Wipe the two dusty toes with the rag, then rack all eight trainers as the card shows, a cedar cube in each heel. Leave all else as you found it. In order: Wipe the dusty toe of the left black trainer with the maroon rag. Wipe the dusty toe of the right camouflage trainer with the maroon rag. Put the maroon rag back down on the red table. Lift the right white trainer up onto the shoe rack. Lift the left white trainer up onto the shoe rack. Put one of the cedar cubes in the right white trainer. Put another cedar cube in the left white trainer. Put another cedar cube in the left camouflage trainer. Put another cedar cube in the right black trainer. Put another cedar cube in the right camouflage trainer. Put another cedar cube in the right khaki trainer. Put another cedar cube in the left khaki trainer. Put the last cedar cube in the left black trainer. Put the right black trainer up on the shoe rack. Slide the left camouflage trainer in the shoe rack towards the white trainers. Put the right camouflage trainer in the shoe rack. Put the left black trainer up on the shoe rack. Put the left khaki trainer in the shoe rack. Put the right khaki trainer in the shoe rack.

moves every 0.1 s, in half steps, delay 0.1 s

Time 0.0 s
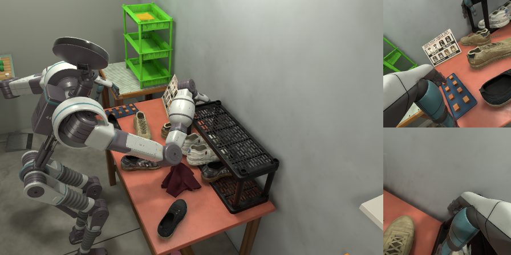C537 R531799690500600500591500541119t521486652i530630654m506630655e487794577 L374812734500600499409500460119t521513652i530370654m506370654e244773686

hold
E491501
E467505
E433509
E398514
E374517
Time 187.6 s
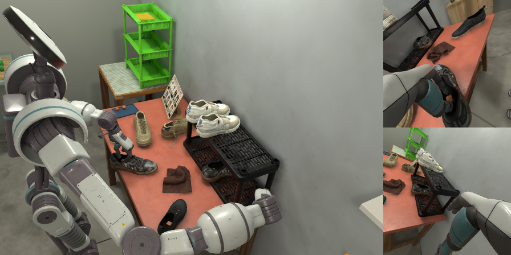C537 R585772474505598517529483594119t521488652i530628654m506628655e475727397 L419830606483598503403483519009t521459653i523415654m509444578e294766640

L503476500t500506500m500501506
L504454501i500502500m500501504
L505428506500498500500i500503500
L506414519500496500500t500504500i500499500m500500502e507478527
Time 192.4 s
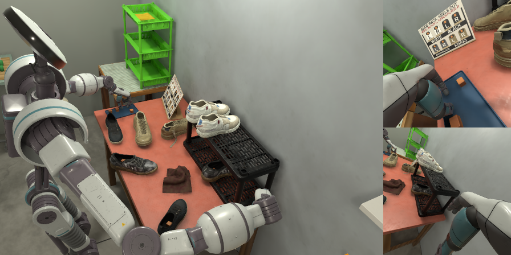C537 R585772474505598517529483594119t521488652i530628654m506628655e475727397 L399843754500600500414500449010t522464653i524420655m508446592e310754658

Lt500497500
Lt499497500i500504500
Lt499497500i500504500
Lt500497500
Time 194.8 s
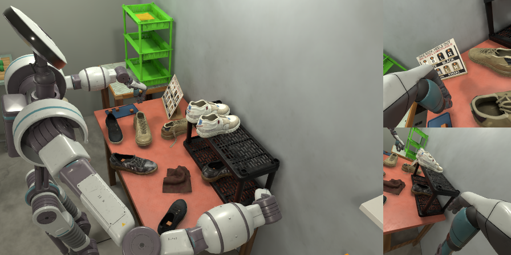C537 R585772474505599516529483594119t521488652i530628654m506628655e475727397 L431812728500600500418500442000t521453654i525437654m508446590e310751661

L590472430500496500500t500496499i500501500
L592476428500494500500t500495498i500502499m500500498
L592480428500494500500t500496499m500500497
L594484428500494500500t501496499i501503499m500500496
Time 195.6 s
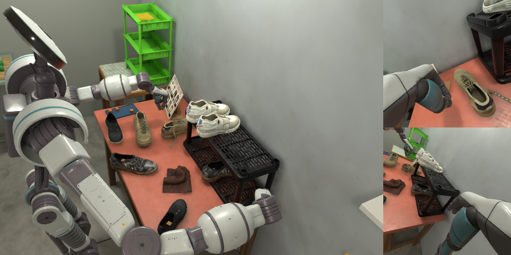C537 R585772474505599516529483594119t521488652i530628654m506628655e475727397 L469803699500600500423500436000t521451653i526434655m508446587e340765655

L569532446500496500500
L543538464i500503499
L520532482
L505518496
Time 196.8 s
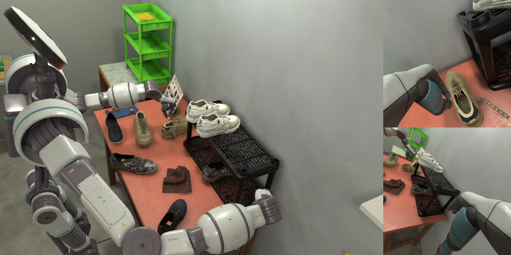C537 R585772474505598517529483594119t521488652i530628654m506628655e475727397 L481810690500600500425500434000t521454653i525431655m508446587e347770651

L406502568498506499500i499492499
L406502568500506500500
L406502568500506500500
L408502569500506500500
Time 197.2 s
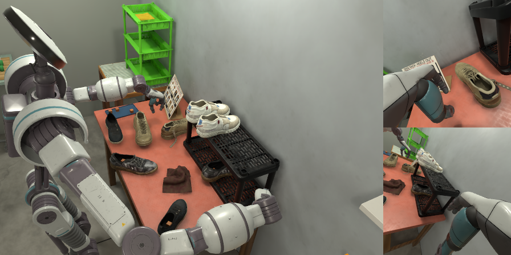C537 R585772474505598517529483594119t521488652i530628654m506628655e475727397 L462811704500600500422500437021t521471653i523412655m508446593e329764656

L407500571500504500500t500499500e428448522
L408502572500504500500
L410500573500506500500
L410508573499506502500
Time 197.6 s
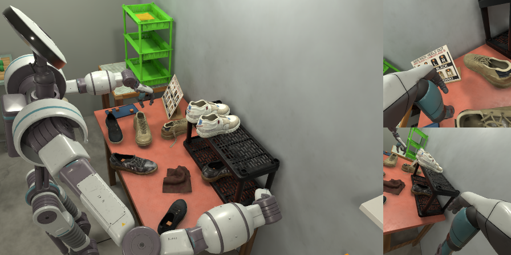C537 R585772474505598517529482594119t521488652i530628654m506628655e475727397 L441811720500600501420501440022t521471653i523412655m508446593e314754660

L413504576500506500500
L415506577500506500500
L414514574500506500500
L413524573500504500500
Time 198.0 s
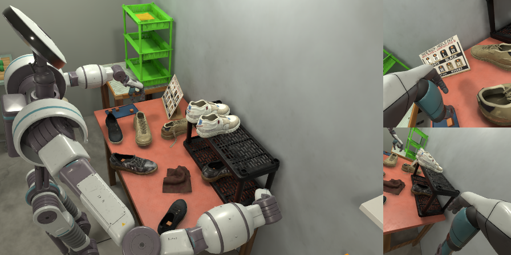C537 R585772474505598517529483594119t521488652i530628654m506628655e475727397 L423812736500600500417500444021t521471653i523412655m508446593e304745663

L414530568500504500500
L421540561500504500500
L432546550500504500500
L454548533
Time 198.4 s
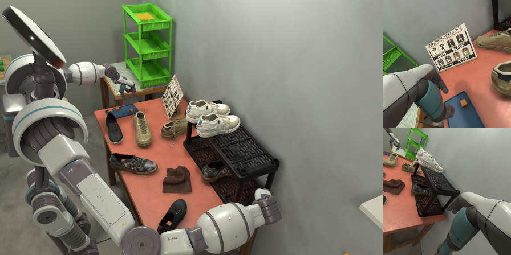C537 R585772474505598517529483594119t521488652i530628654m506628655e475727397 L408817748500600500415500447021t521471653i523412655m508446593e301741663

L474542518
L491526506
L497510500502502501500
hold
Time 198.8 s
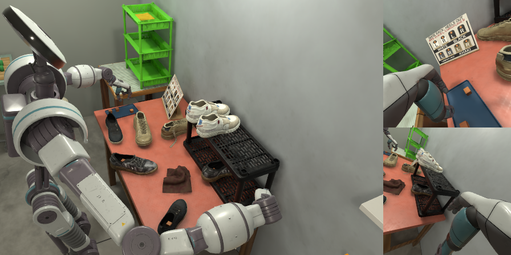C537 R585772474505598516529483594119t521488652i530628654m506628655e475727397 L399827754501600499415500448021t521471653i523412655m508446593e302745662

hold
L519490487
L539482474
L561486460500502500500
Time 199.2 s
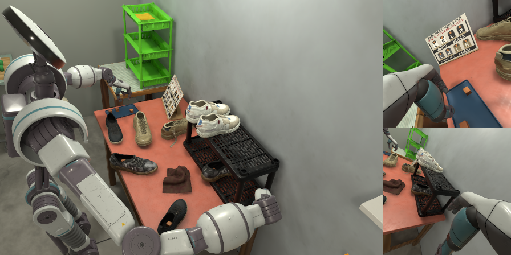C537 R585772474505598517529483594119t521488652i530628654m506628655e475727397 L399827754500600500414500449021t521471653i523412655m508446593e302745662

L567506455
L552544466500502500500
L526572484500502500500
L507578497
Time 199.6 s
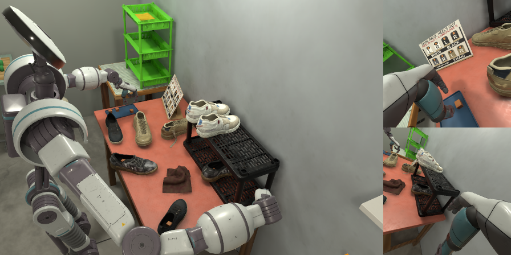C537 R585772474505598516529483594119t521488652i530628654m506628655e475727397 L411826746500600500414500449021t521471653i523412655m508446593e306748661

L502562501i499501500
L500544500t500497500i500504500
L498530499
L501514498i500504500
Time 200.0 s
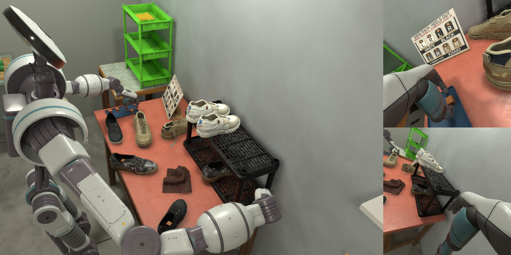C537 R585772474505599516529483594119t521488652i530628654m506628655e475727397 L413841745500600500413500450020t521470653i522413655m509446593e312755658

L500506500t500497500i500504500
Li500504500
Lt500497500i500504500
Lt500497500i501504500
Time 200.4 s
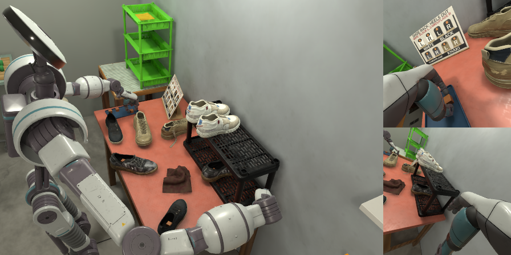C537 R585772474505598517529483594119t521488652i530628654m506628655e475727397 L413843745500600500413500450014t521467653i523418655m509446593e313756658

Li501504500
Lt500497500i501504500
Lt500497500i500504500
Li500504500
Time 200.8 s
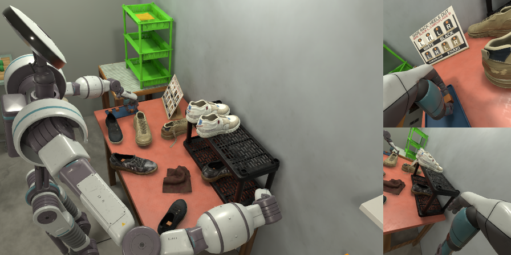C537 R585772474505598517529483594119t521488652i530628654m506628655e475727397 L413843745500600500413500450009t521464653i524422655m508446593e312756658

Lt500499500i500503499m500500499
L498498499t501494499i501507498m500500497
L498480499t501490497i502511496m500501496
L503454500t501489497m500500496
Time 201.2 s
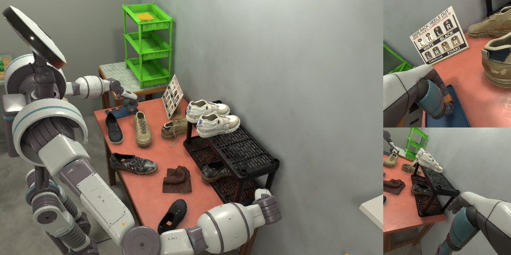C537 R585772474505598517529483594119t521488652i530628654m506628655e475727397 L413842745500600500413500450008t521463653i524425655m509446591e312755658

L516428492500498500500t501488497i502512497m500500496
L530418475m500500496
L550422458500496500500m500500496
L568434443498494499500m500500496
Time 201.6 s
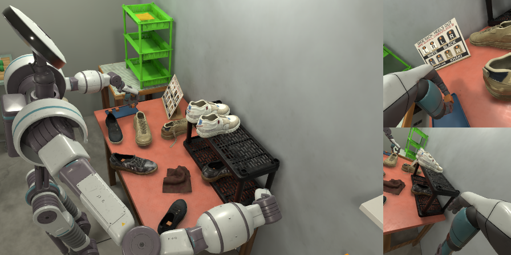C537 R585772474505598517529483594119t521488652i530628654m506628655e475727397 L417828742500600500414500449006t521462653i524425655m509446586e308750660

L579448436498492499500
L582454434500494500500m500500496
L584460432500494500500
L585462433500494500500
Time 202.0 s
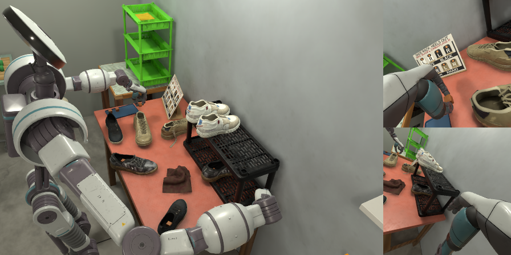C537 R585772474505599516529483594119t521488652i530628654m506628655e475727397 L433817729500600501416501445006t521463653i524426655m509446582e310751660

L585466431497494500500t502488497m500499498
L585464431498492499500
L585466431500492500500
L585468431500494500500
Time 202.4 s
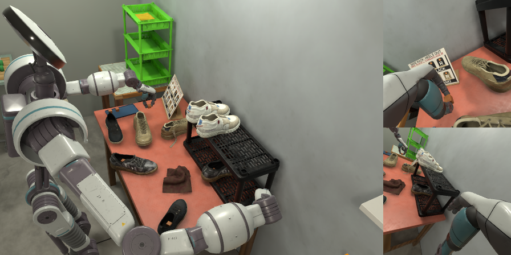C537 R585772474505599516529483594119t521488652i530628654m506628655e475727397 L450810715501600500420500441007t521463653i524425655m509445580e320757659

L586470429500494500500
L586476429500494500500
L587486427500494500500
L586496429500494500500
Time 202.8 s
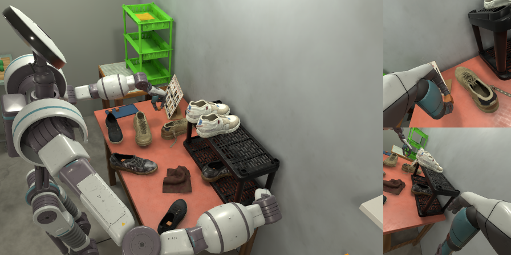C537 R585772474505599516529483594119t521488652i530628654m506628655e475727397 L465805702500600500422500437007t521463653i524425655m509445579e334763656

L581512433500494500500
L572524441500494500500
L552532459
L530532475500498500500
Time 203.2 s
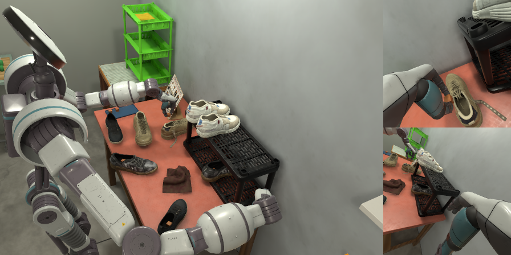C537 R585772474505599516529483594119t521488652i530628654m506628655e475727397 L483807687500600500425500434007t521463653i524425655m509445579e349770650

L511520491
L502508497
hold
hold
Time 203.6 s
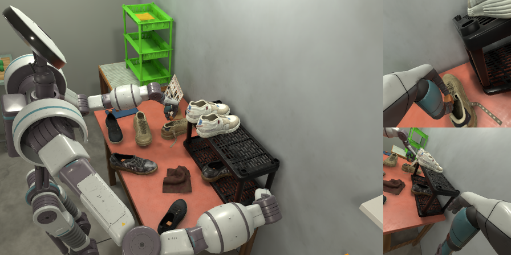C537 R585772474505598516529483594119t521488652i530628654m506628655e475727397 L486810685500600500425500433007t521463653i524425655m509445579e353772648

L501520498t503488497m500499499
L501540498
L500550497
L500540500t502491498i501508497
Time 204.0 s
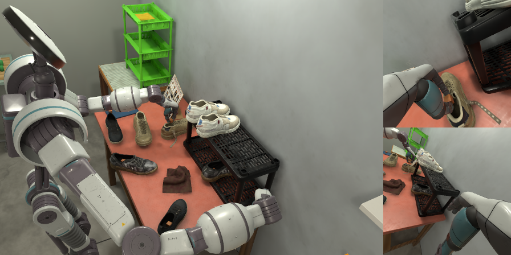C537 R585772474505598517529483594119t521488652i530628654m506628655e475727397 L486814684500600500425500433007t521463653i524425655m509444579e353773646

L500530500t500497499i500503499
L498524499t499500500i500499500
L498514499t500501500
Lt500501500i500499500
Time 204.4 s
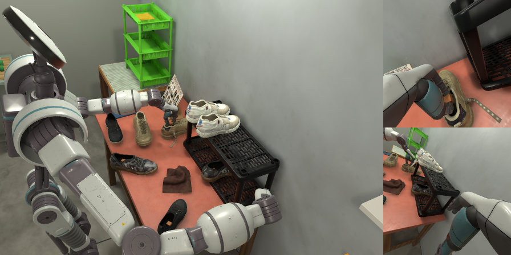C537 R585772474505598517529483594119t521488652i530628654m506628655e475727397 L486822684500600500425500433009t521464653i524424655m509444579e353775645

L502500501t500501500
Lt500503500i499497500
Lt500505500i499495500
Lt501504500i500496500m500501501
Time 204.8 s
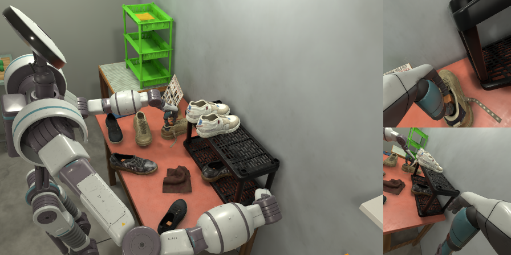C537 R585772474505598517529483594119t521488652i530628654m506628655e475727397 L486822685500600500425500433012t521466653i524422655m509444579e353775644

Lt501501500i500496500m500502505
Lt501499500m500504507
Lt500498500m500502509
L500496500t500498500m500501505
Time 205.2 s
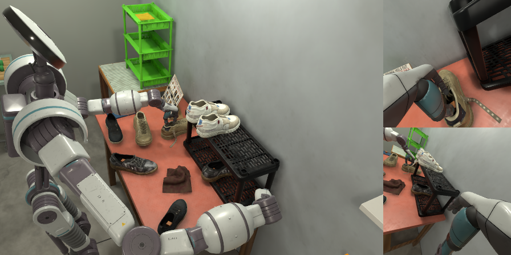C537 R585772474505598517529483594119t521488652i530628654m506628655e475727397 L486822685500600500425500433015t522468653i523417655m509447584e353775644

L500478500m500500503
L497454500500502500500m500500503
L488426506500508500500e485472534
L473414513500516500500t500501500i499499499m500500503
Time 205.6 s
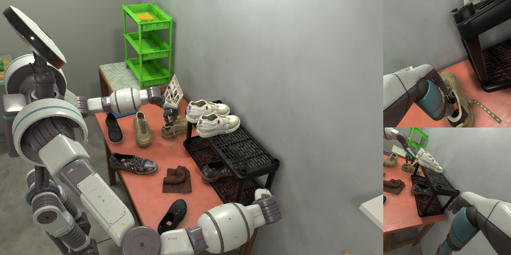C537 R585772474505598517529483594119t521488652i530628654m506628655e475727397 L486816685500600500425500434014t522466653i523417655m509448589e353774646

L447418529500526500500t500504500i499497499m500499502
L425434539499534502500m500499502
L408450549499538502500
L402464550497538500500m500499501
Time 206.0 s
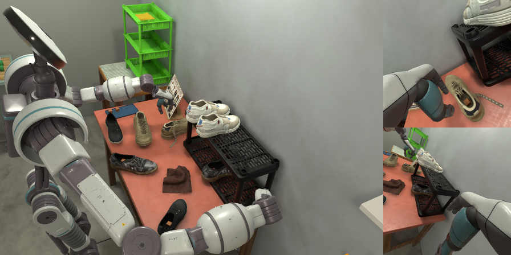C537 R585772474505598517529483594119t521488652i530628654m506628655e475727397 L476802689500600501415501447018t521469653i523415654m509447592e342765655

L402474550497540500500
L405482550498540499500
L408488549498540499500
L409494548497540500500
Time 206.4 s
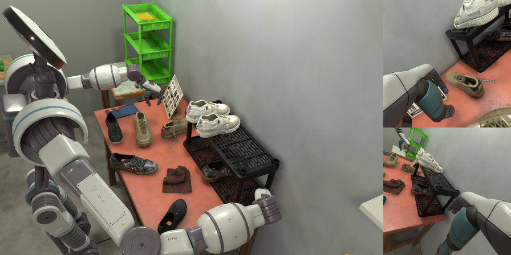C537 R585772474505598517529483594119t521488652i530628654m506628655e475727397 L455796700501600501403501475020t522470653i523414654m509446593e322751664

L410498549499540502500
L412502547499540502500
L413506546499540502500
L413510546497540500500
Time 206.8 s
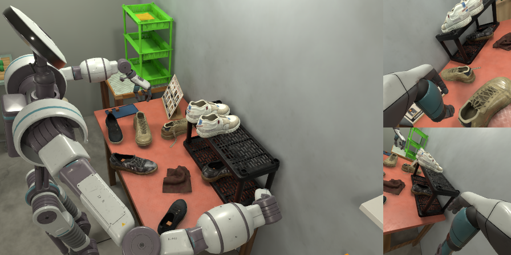C537 R585772474505598517529483594119t521488652i530628654m506628655e475727397 L437795710500600501400500503020t522470653i523414654m509446593e309740667

L413514546497540500500
L413518546499540502500
L413520546500540500500
L414524544499540502500
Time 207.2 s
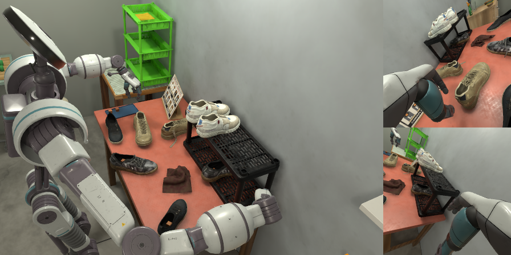C537 R585772474505598517529483594119t521488652i530628654m506628655e475727397 L419798719501600500405501531020t522470653i523414654m509446593e304736668

L414530544500540503500
L413534546500540503500
L410540546500540503500
L410546546499540502500
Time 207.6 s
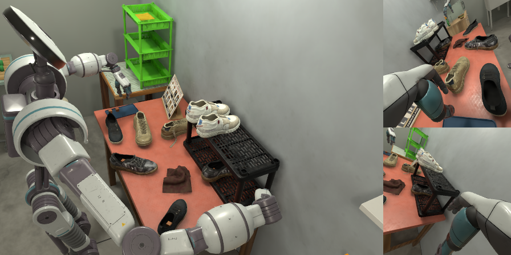C537 R585772474505598517529483594119t521488652i530628654m506628655e475727397 L402804728501600500417501556020t522470653i523414654m509446593e305735668

L411554544500540503500
L414560544500538503500
L423568538499536504500
L438572531499530504500
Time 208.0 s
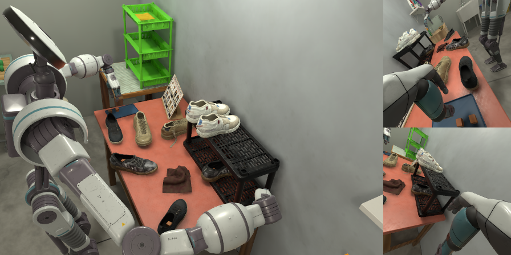C537 R585772474505598516529483594119t521488652i530628654m506628655e475727397 L384814737502600500436501577020t522470653i523414654m509446593e312737669

L459564520502522504500
L477550511502516504500
L490528503
hold
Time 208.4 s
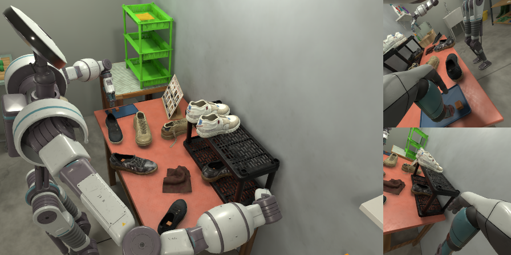C537 R585772474505599516529483594119t521488652i530628654m506628655e475727397 L377826741501600500448501585020t522470653i523414654m509446593e323740671

hold
hold
L496528495
L493554490
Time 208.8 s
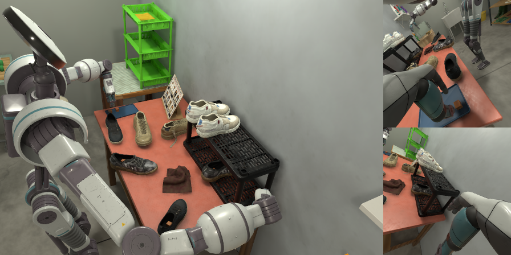C537 R585772474505598517529483594119t521488652i530628654m506628655e475727397 L377827741500600500448500585020t522470653i523414654m509446593e324740671

L494570488
L498560496t500498500
L501548498500502500500t500495500i500503500
L501534498
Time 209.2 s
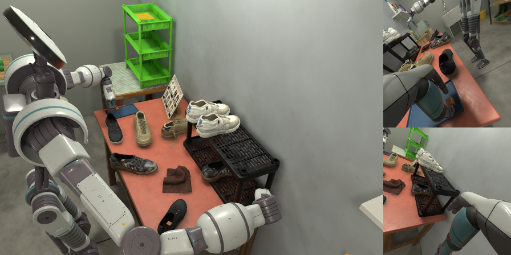C537 R585772474505598516529483594119t521488652i530628654m506628655e475727397 L376839739500600500448500585019t522469653i523414654m509446593e329744669

L500518500t500496500
Lt500497500i501503500
L500500500t499497500i500503500
Lt499497500i500503500
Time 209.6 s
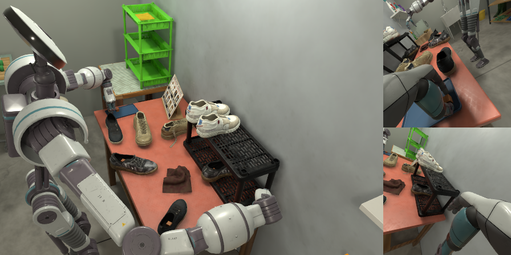C537 R585772474505598517529483594119t521488652i530628654m506628655e475727397 L376843739500600500449500586012t522464653i523417654m509446593e334745669

Lt500497500i500503500
Lt500496500i500503500
Li500503500
Lt500501500i500499500
